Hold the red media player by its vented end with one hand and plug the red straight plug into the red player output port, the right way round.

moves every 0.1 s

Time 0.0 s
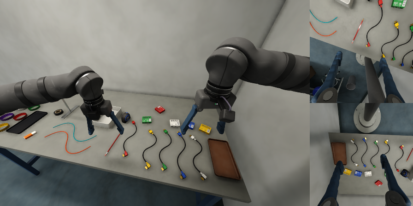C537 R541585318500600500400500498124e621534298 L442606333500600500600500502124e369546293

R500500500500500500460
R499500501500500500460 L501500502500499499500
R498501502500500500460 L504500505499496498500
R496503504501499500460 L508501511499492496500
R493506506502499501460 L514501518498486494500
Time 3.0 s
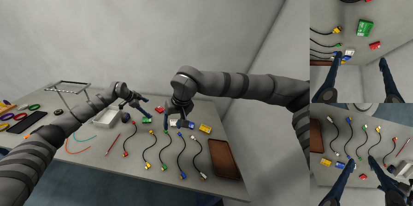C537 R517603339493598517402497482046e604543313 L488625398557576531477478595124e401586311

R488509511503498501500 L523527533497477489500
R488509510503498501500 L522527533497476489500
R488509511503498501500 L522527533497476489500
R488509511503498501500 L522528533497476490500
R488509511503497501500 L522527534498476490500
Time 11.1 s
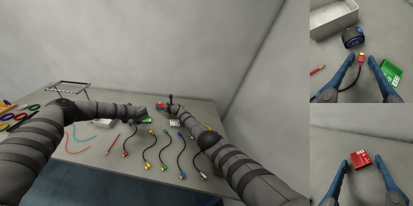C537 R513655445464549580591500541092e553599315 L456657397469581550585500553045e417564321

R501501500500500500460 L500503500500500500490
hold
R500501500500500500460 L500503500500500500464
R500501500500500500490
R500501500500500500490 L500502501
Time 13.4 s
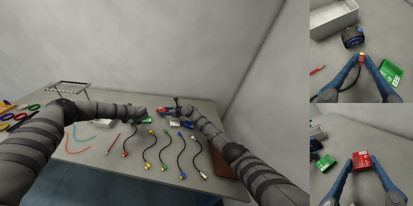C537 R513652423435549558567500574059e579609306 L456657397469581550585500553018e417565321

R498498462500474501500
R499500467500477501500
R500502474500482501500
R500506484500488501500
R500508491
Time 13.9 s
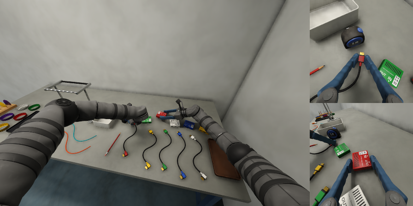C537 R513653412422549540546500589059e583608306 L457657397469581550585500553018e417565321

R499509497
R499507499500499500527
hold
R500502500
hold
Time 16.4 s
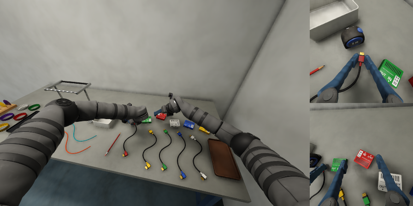C537 R511645408475579556596514522098e586598311 L457657397469581550585500553018e417565321

R496500497488524495500e476459527
R496499496487524495500e471458526
R496499496487524495500e466457524
R496499496487524495500e462458522
R496499496488523495500e458460519
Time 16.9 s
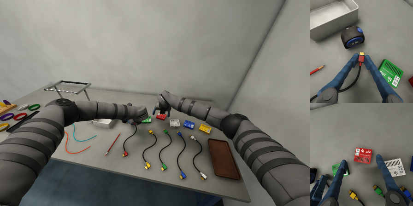C537 R509645406497589546599509488098e575582321 L457657397469581550585500553018e417565321

R496499496488523495500e454465515
R497499496489522495500e453471511
R497498497491518496500e459479507
R497498497493513497500
hold
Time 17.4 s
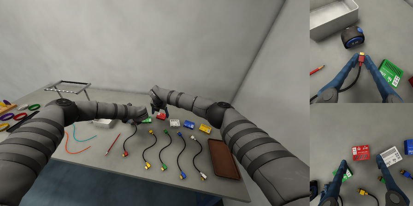C537 R508645405512594533593501463098e559571325 L457657397469581550585500553018e417565321

hold
R500500500499501500500
hold
hold
hold
R500506502
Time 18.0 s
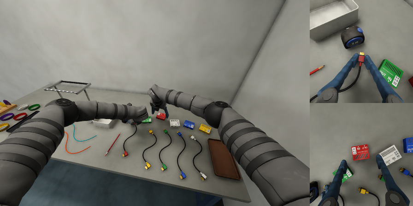C537 R508645405513594531592500461098e556570325 L457657397469581550585500553018e417565321

R501511504
R501519505
R502523507
R502524506
R502522505
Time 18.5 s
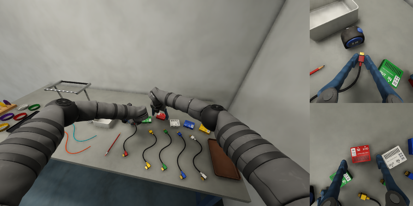C537 R508651407513594531592500461098e553574324 L457657397469581550585500553018e417565321

R502518504
R502516503
R501513502
R500509502
hold
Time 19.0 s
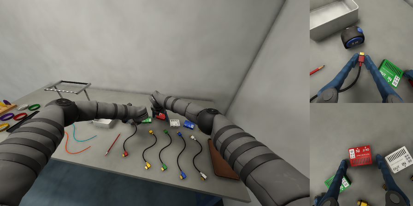C537 R509657408513594531592500461098e550578323 L457657397469581550585500553018e417565321

hold
hold
R500501500500500500460
R500501500500500500490
R500501500500500500490
R500501500500500500490
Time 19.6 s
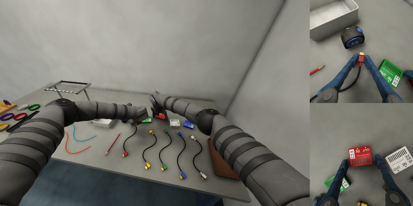C537 R509658408513594531592500461083e550578323 L457657397469581550585500553018e417565321

R500502501500500500460
R500502501500500500490
R500502501500500500460
R500502501500500500490
R500502500500500500460
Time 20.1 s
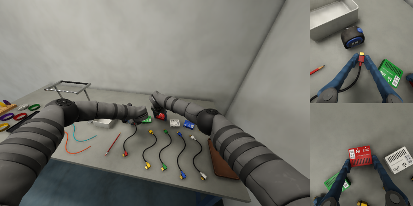C537 R509657408513594531592500461069e550578323 L457657397469581550585500553018e417565321

R499502500500500500490
R500502500500500500490
R500502500500500500490
R500502500500500500460
R500502500500500500490
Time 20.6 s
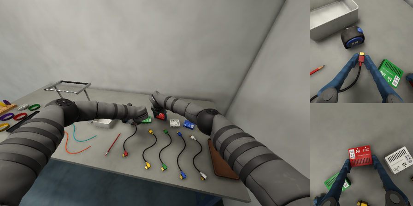C537 R509657408513594531592500461069e550578323 L457657397469581550585500553018e417565321

R500502500500500500490
R500502500500500500490
hold
hold
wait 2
R500498500 L499495499
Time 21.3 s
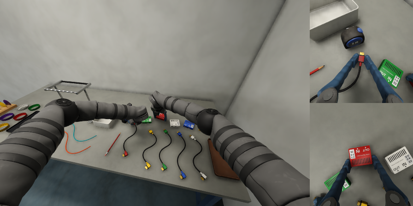C537 R509657408513594531592500461069e550578323 L457657397469581550585500553018e417565321

R500493500 L499485497
R500483500 L499467495
R500473500500499499500 L500451492
R502467497500495499500 L500438491
R504467493500490498500 L499432490
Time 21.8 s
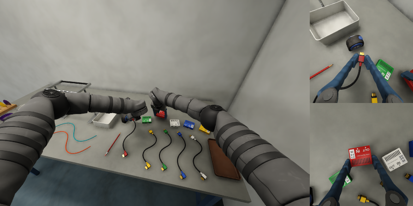C537 R509650407513594532593499464069e553574324 L456642394469581551585499552018e413555321

R508470488501485497500 L499429489
R510473484501480497500 L500429489499500500500
R512475481500476496500 L502433489499502501500
R513476479500475496500 L505439488500504501500
R513476479500474495500 L509450487501508502500e490469489
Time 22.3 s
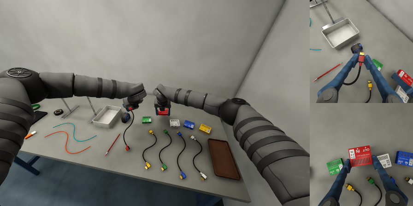C537 R513639401508593536600495492069e570567325 L457616390471580552587500550018e408537317

R512476479500474495500 L513460486502512502500
R512476480500474495500 L518472485502517503500
R513477480500474495500 L522480484503520503500
R513476480500474496500 L526487484504523503500
R513476479500474496500 L527489483504524503500
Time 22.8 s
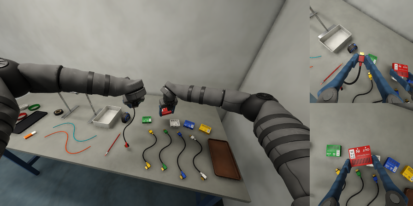C537 R518630393501592539596488527069e585559322 L465606384481577561596502527018e404529314

R512476480501474496500 L527491483504525503500
R512477479501474495500 L528491482504525503500
R512477480501474495500 L528491482504525503500
R513477479500475495500 L528491483504525503500
R513476479500475495500 L528491483504524503500
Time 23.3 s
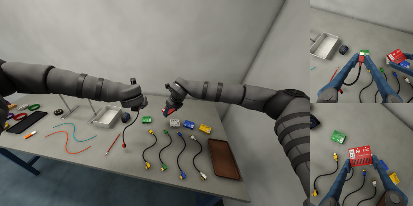C537 R523621385493592539579482558069e598553317 L476602377500573568600505494018e400527311

R513476479500474495500 L528492482504525503500
R512476479500474496500 L528491482504525504500
R512477479501474496500 L528491482504525503500
R512477479501474496500 L528491482504525503500
R513477479501474495500 L528491481504525503500
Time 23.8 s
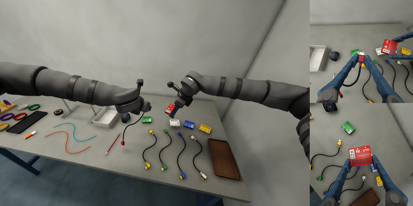C537 R528611377485592536553476582069e608547311 L487599370520570569592511462018e397526309

R513476479500474495500 L528491481504524503500
R513476479500474495500 L528491481504524503500
R512476478500474495500 L528491481504525503500
R512476478501474496500 L528492481504525504500
R512477478501474496500 L527492481504525504500
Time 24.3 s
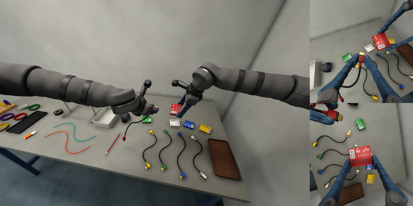C537 R533602368479593531519473594069e616541304 L498595362539567563573518435018e394525308

R513477479500474496500 L527492481504525503500
R513477479500475495500 L527491481504525503500
R513476479500475495500 L527491481504525503500
R513476478501474495500 L528491480504525503500
R512477479501475496500 L528491481504524503500
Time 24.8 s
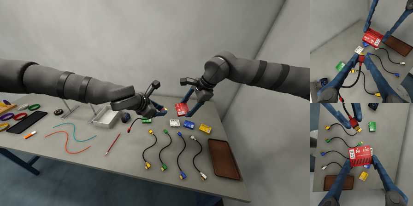C537 R538593360475594524484472594069e622537297 L509592355555566551547526415018e395523307

R506483479500480496500 L527492486503519502500
R500489481500486497500 L525493492502514502500
R497494486 L518496497
R498497493500496499500
R499499497
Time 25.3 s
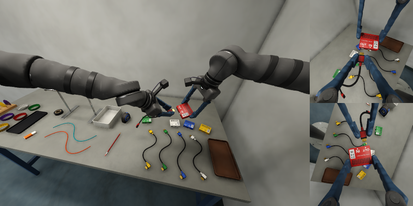C537 R538589354475595520468472590069e624534295 L516590352561566543533528410018e399519308

hold
hold
R500500500
hold
hold
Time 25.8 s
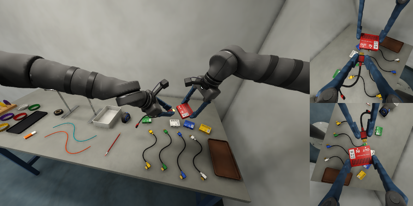C537 R538589354475595520468472590069e624534295 L517590352561566543533528410018e399520308

hold
hold
L501499500
L502499501
L505499501499500500500
L507499502
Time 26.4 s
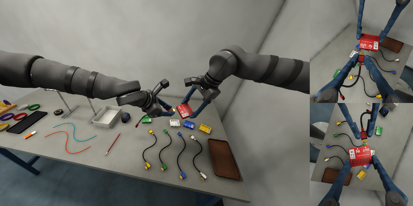C537 R538589354475595520468472590069e624534295 L517590352561566543533528410018e400519308

L508499502
L508499502
L506499501
L504499501
L503499501
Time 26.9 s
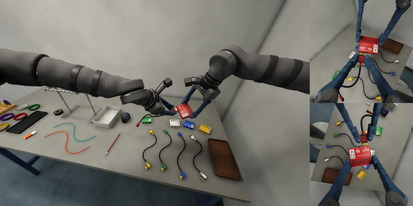C537 R538589354475595520468472590069e624534295 L520589353561567542533528410018e402519309

R499500500 L503499501
L504500502
R498501499500499501500 L505500502
hold
L504499501
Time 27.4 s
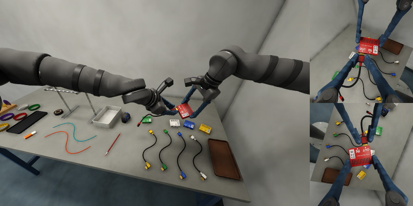C537 R538589354475595520468472591069e624535295 L521589353561567542533527410018e404519309

R497500499
L503499501
hold
hold
hold
hold
